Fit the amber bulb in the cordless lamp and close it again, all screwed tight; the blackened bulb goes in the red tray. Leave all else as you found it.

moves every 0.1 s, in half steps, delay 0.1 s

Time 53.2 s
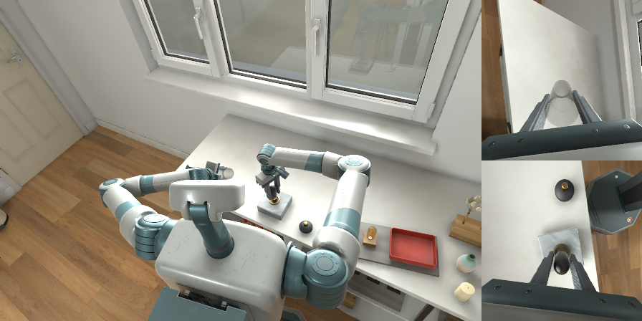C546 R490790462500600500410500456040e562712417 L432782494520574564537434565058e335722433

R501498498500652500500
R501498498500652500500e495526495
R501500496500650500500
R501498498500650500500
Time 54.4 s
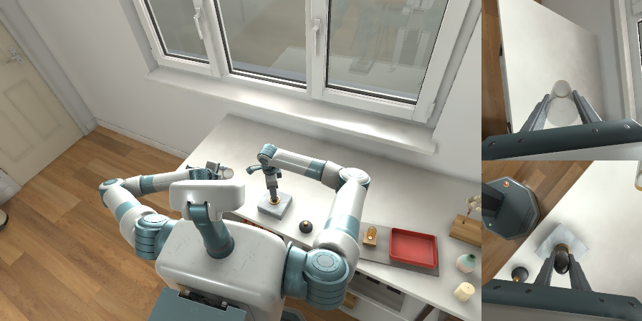C546 R490790462500600500497500600031e561723414 L432782494520574564537434565058e336722433

R501500496500492500493
R501500496500454500504e500484506
R501498496500408500500
R501498496500374500500
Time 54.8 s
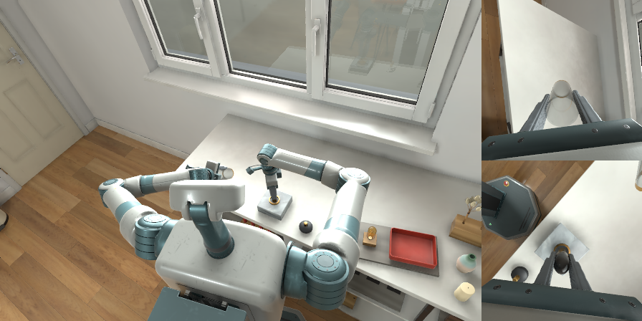C546 R490790462500600500486500599031e562721415 L432782494520574564537434565058e336722433

R501498496500358500500
R501498496500352500500e501468510
R501498496500350500500
R501498496500348500500
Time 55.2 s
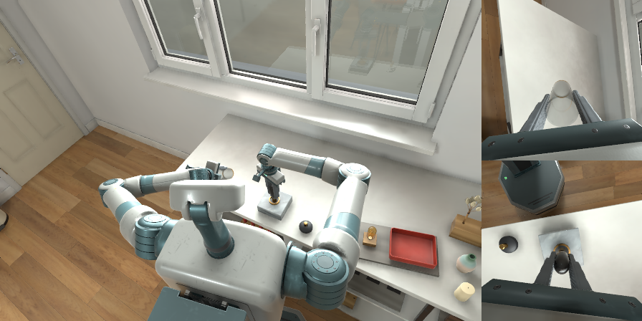C546 R490790462500600500422500563031e562716416 L432782494520574564537434565058e335722433

R501498496500348500500e498470509
R501498496500348500500
R501498496500348500500
R501498496500348500500
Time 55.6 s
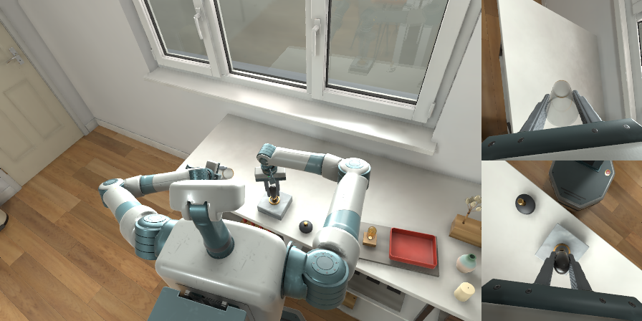C546 R490790462500600500401500486031e562712417 L432782494520574564537434565058e335722433

R501498496500348500500e498476507
R503498495500348500500
R503498495500348500500
R503498495500348500500e499478504
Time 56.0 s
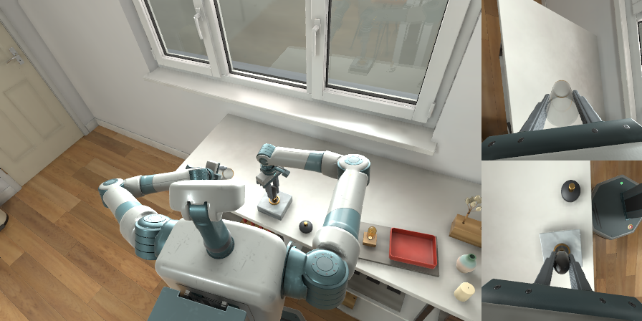C546 R490790462500600500443500418031e562708418 L432782494520574564537434565058e335723433

R503498495500348500500
R503498495500348500500
R503498495500348500500
R503498497500348500500e495482505
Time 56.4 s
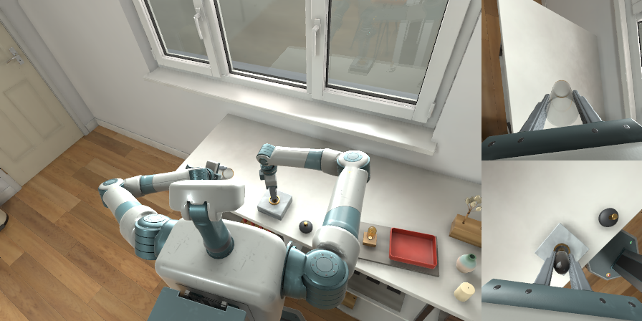C546 R490790462500600500522500402031e562705419 L432782494520574564537434565058e336722433

R503498497500348500500
R501498498500348500500
R501498498500348500500
R501498498500348500500e491484507
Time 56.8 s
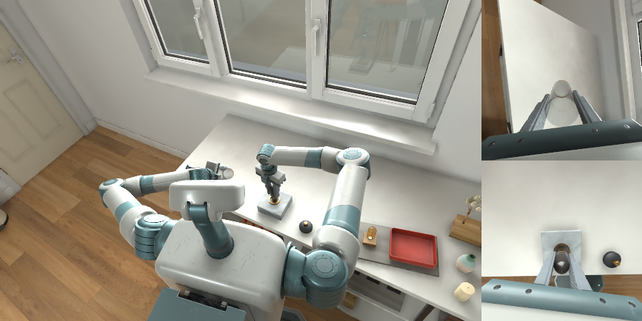C546 R490790462500600500587500450031e562703419 L432782494520574564537434565058e336722433

R501498498500348500500
R501498498500348500500
R501498498500356500500
R501494498500394500500
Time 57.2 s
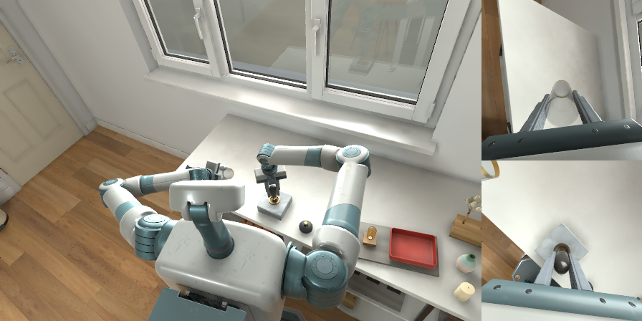C546 R490790462500600500595500530031e562700420 L432782494520574564537434565058e336722433

R501492498
R501490498500474500500
hold
hold
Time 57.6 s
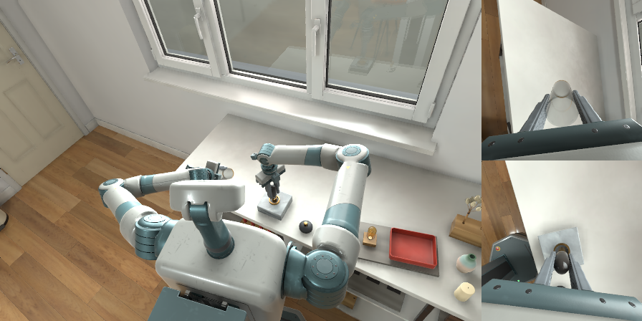C546 R490789462500600500579500561031e561700420 L432782494520574564537434565058e335722433

hold
hold
R501490498
R501480498
R507460494e506472500
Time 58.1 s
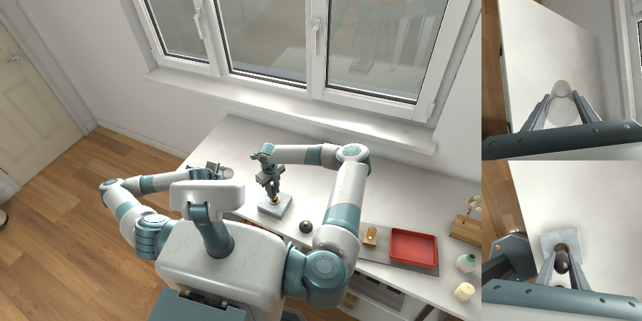C546 R490788462500600500578500562031e562699420 L432782494520574564537434565058e335722433

R518444489504502499500
R539430476508506500500
R565424465510508499500
R594424450515512500500
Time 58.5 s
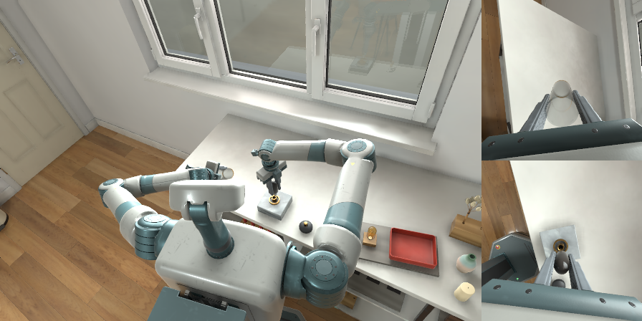C546 R495778459500600504580497560031e568692417 L431782494521574564537434565058e335722433

R614428439519514501500
R626432433523516502500e631452407
R632440429525518501500
R636452428527518501500
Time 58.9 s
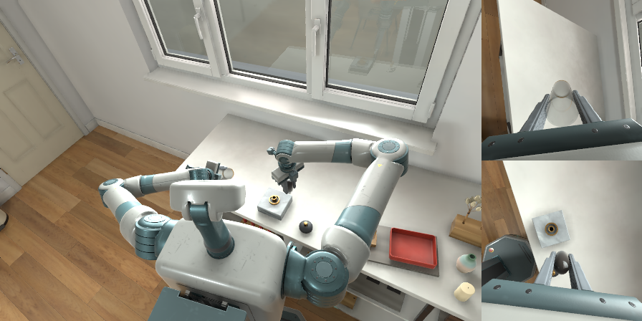C546 R514768450500599516584491553031e589684404 L432782494520574564537434565058e335722433

R639468425528520503500
R641484425530522504500
R645498424533524505500
R645506424535524507500
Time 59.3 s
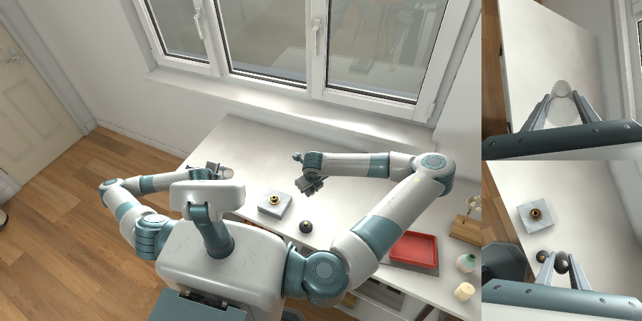C546 R536764439501595532590485541031e610684380 L432782494520574564537434565058e335722432

R645508424538524508500
R645508424538522508500
R644508422538522510500
R644508422538522510500
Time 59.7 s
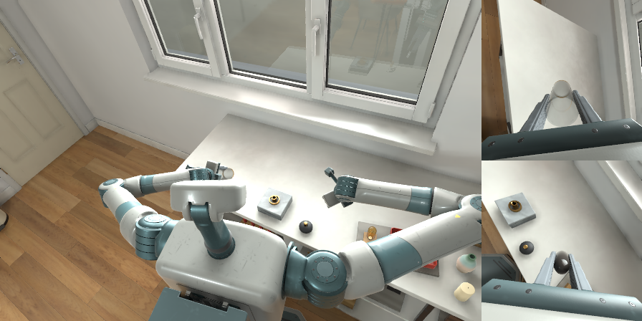C546 R559766427502586550595483526031e625691344 L432782494520574564537434565058e335722433

R645508424539522512500
R643512424537520512500
R643516424537518512500
R643524424537518512500
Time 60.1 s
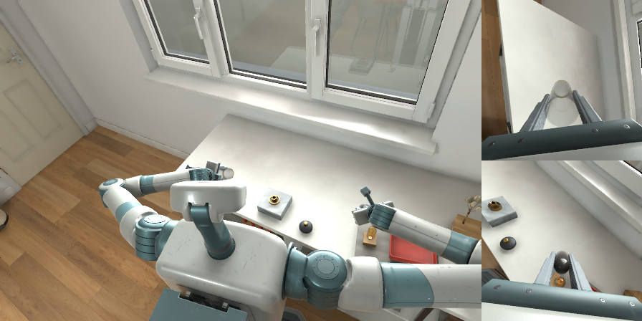C546 R582768416503575566598486511031e625693304 L432782494520574564537434565058e335722433

R639532425535516513500
R627538429530514512500e458488373 Le502502501
R612538433528512511500
R598540441524510510500
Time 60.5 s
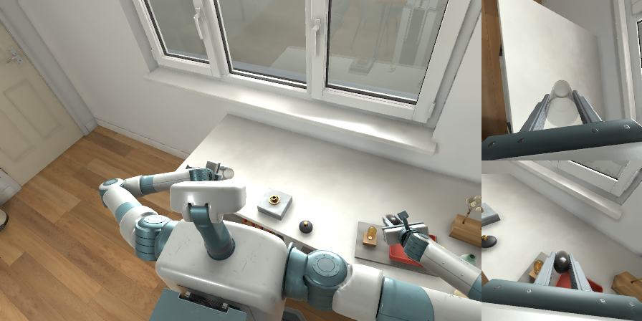C546 R603773406504562579600492501031e619690281 L432782494520574564537434565058e336723433

R577542449519506509500
R565542457515504508500e472546452
R554542464512504507500e471560456
R542538473510504506500e479550471
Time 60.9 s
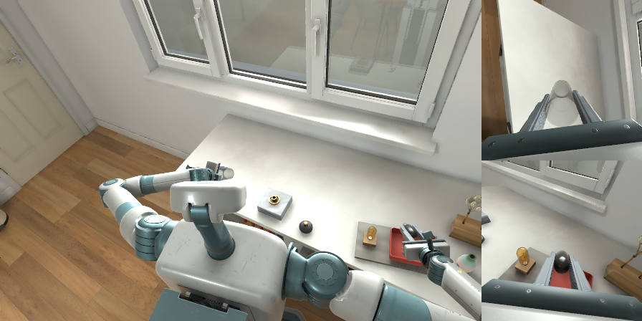C546 R615780399504554584600497497031e614696271 L432782494520574564537434565058e336722433

R526532482e491532490
R517528487502502501500e505504509
R512524490502502501500e516486527
R507520494e520478534
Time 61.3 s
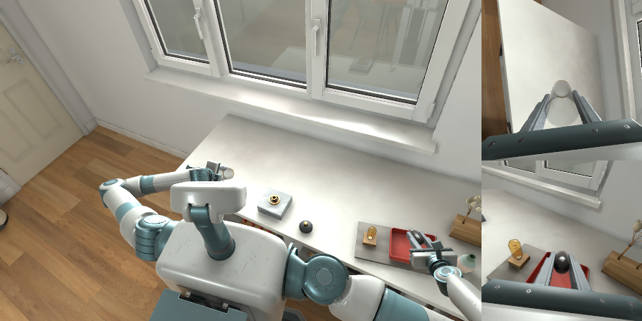C546 R620785396505552586600499495031e613700270 L432782494520574564537434565058e336723433

R503518495e521480536
R503518495502500501500e518484532
R503522495502500501500e519488536
R501524498e520488540
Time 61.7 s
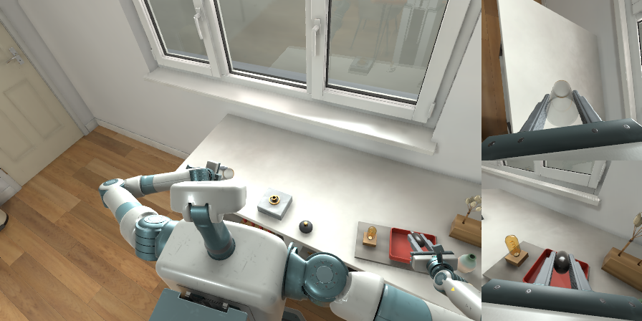C546 R620788396505551586600499495031e615697274 L432782494520574564537434565058e336723433

R499518498e519486536
Re511492524
hold
hold
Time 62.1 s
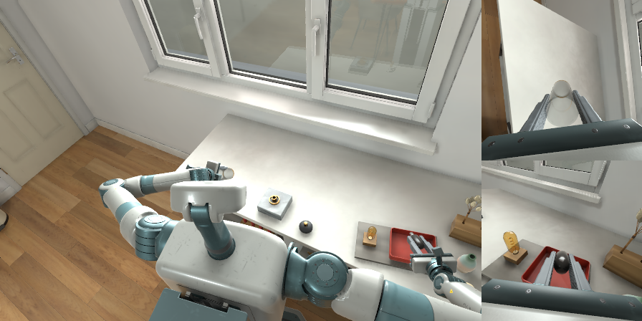C546 R621791396505550586600500495031e618695279 L432782494520574564537434565058e336723433

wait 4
R498498499
R496498499
hold
hold
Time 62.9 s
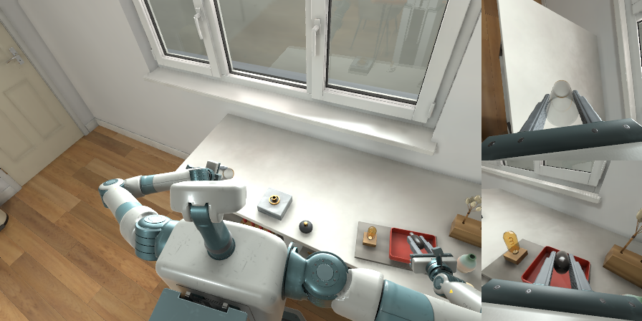C546 R620791395505550586600500495031e618695279 L432782494520574564537434565058e336722433

hold
R499506498
R502516499
R502534499
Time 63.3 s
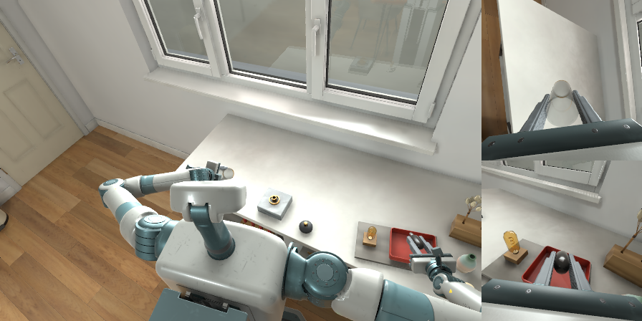C546 R620792395505550586600500495031e618695280 L432782494520574564537434565058e336722433

R502548499
R499552498
R499548498
R498536499500500500500
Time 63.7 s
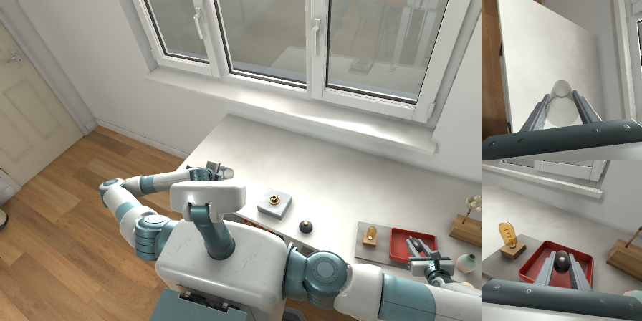C546 R621799396504550586600500495031e622694289 L432782494520574564537434565058e336722433

R497522497
hold
hold
R499500498
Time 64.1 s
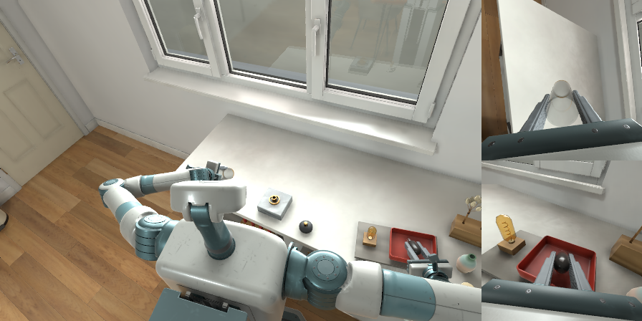C546 R621803395505550586600500495031e624695296 L432782494520574564537434565058e336722433

hold
hold
hold
R498498499500498500519e497502497
R498498499499498498500e499504496
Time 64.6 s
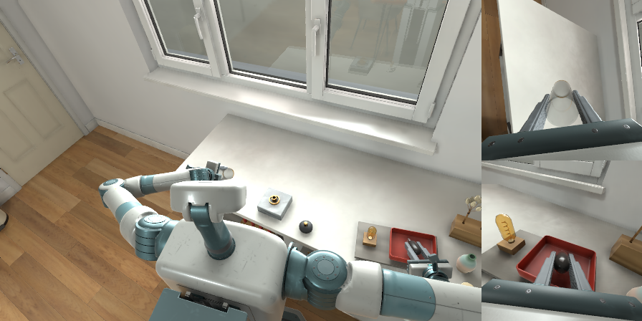C546 R621803396504550586600500495033e624695296 L432782494520574564537434565058e336722433

Re497504497
R498496499
R497488497
R498474494
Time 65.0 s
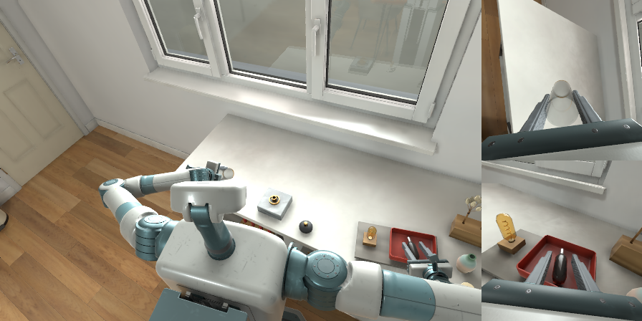C546 R621803395504550586600499496050e623696295 L432782494520574564537434565058e336723433

R497454490
R497434488499502502500e481476433
R492426488494504508500e477468427 Le502496501
R489426491489508512500e478464436 Le503496503
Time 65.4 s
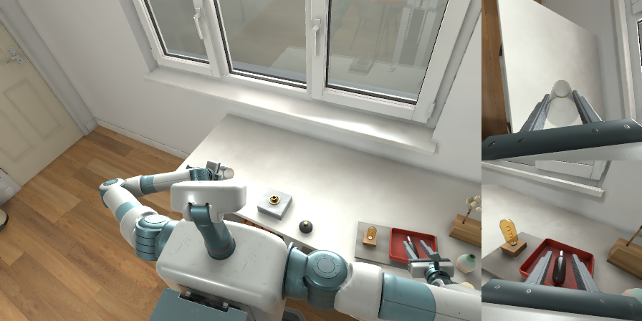C546 R620796394504551586600500495050e620692285 L432782494520574564537434565058e336722433

R486436494483510515500e483464453 Le501498504
R482450501484510517500e492464477 Le501498504
R480462504484510517500
R481472505484510517500
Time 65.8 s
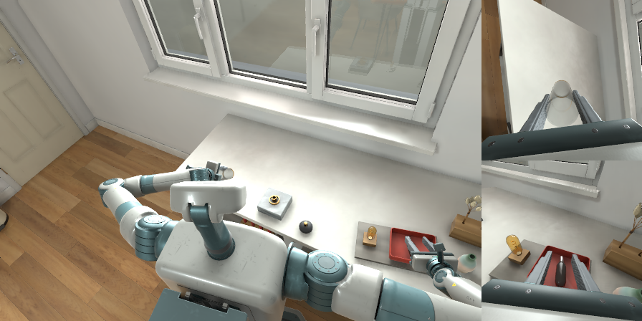C546 R619788393505557582599506490050e618688279 L432782494520574564537434565058e336722433

R481478505482512518500
R481480505482512518500
R481480505482512518500e507468525
R481480507482514518500e508470527
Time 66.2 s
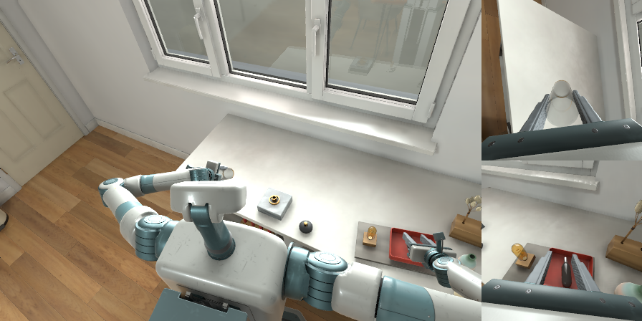C546 R616784394504566575597515482050e619680283 L432782494520574564537434565058e336722433

R479480508480516518500e508470529
R477482507478518519500
R476482505476518517500
R473480508474522520500
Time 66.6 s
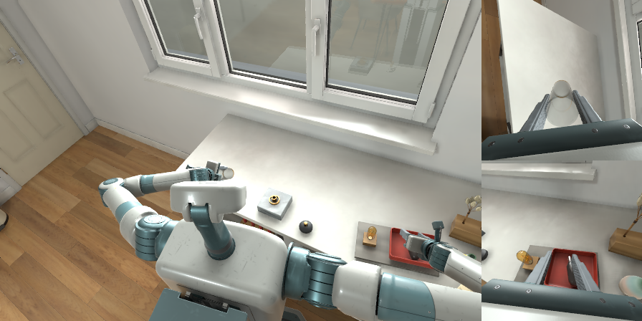C546 R614781396504574567593521471050e621676287 L432782494520574564537434565058e336722433

R469476509467528524500
R460472511462534527500
R449476512458538527500
R441482513458540527500
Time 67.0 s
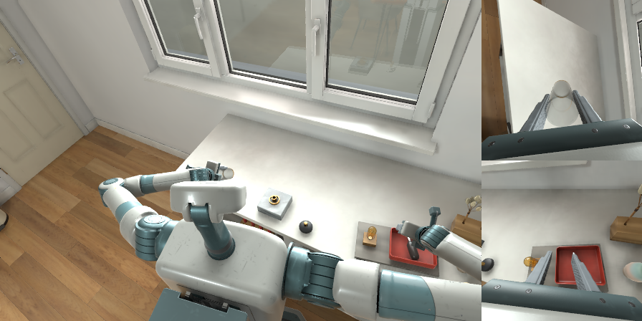C546 R610777398504585553584525453050e622678292 L432782494520574564537434565058e336722433

R435490512457542525503
R429498514456542521500
R424506517455544517500
R421510522456544514500
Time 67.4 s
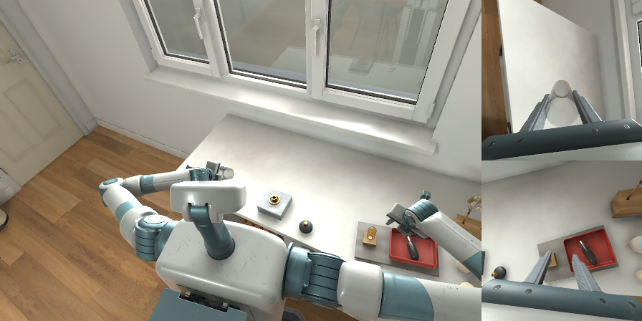C546 R600776401502595531567522429053e623706302 L432782494520574564537434565058e336722433

R420512525455546511500
R426510523460542505500
R439506519468534503500
R458504514477522500500e480544591
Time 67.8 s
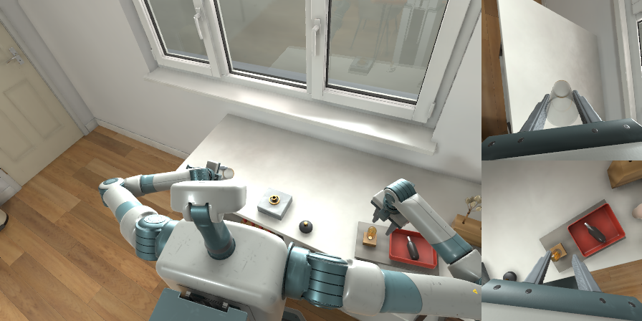C546 R588779404500600508547507412053e619728324 L432782494520574564537434565058e336722433

R477500507487512499500
R490500501
hold
hold
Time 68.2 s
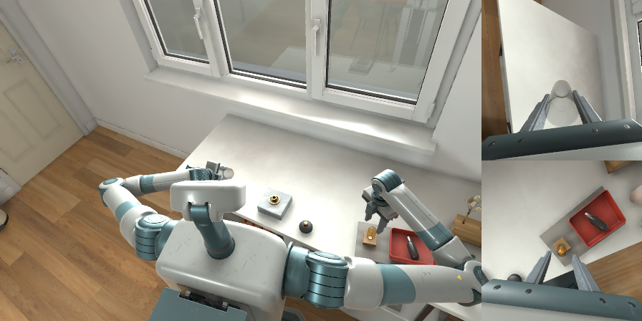C546 R584779406500600500541500409053e618730330 L432782494520574564537434565058e335722433

hold
L499498498
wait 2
R502512499e502494501
R502528499e505488496
R504558499e500498494
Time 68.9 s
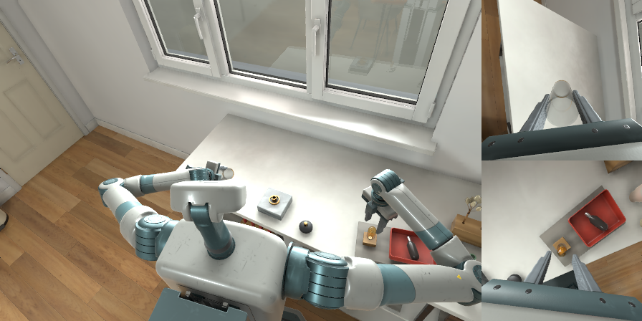C546 R584780406500600500541500409053e618730330 L432782494520574564537434565058e335722433

R504582499
R501594498
R499590498
R499566498
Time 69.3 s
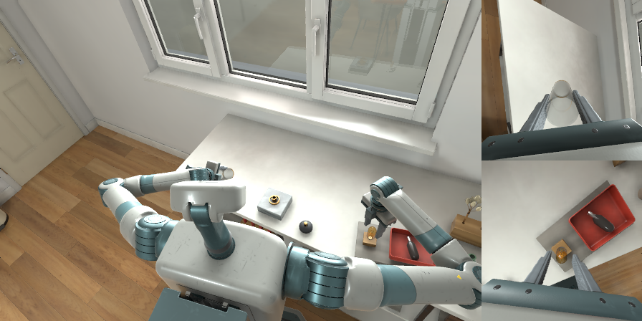C546 R585792406500600500541500409053e617732328 L432782494520574564537434565058e335722433

R499544498
hold
hold
hold
